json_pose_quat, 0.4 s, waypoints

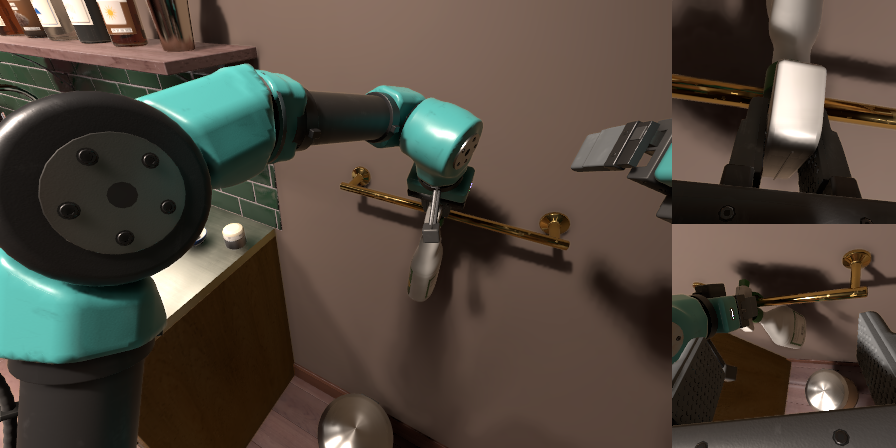R 329 -322 464, 88 -8 -47, -26 -91 -32, 94. L 541 -217 296, 46 -29 -84, 53 85 0, 24. Camera 58 -4 607, 81 -3 -59, -4 -100 0
{"right": {"position": [0.329, -0.322, 0.464], "rotation": [0.072, -0.833, 0.200, -0.510], "gripper": 0.094}, "left": {"position": [0.541, -0.217, 0.296], "rotation": [0.271, 0.262, 0.923, -0.078], "gripper": 0.024}}

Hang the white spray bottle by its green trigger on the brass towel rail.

{"right": {"rotation": [0.073, -0.835, 0.197, -0.509]}, "left": {"position": [0.542, -0.217, 0.290], "rotation": [0.270, 0.262, 0.923, -0.077], "gripper": 0.018}}
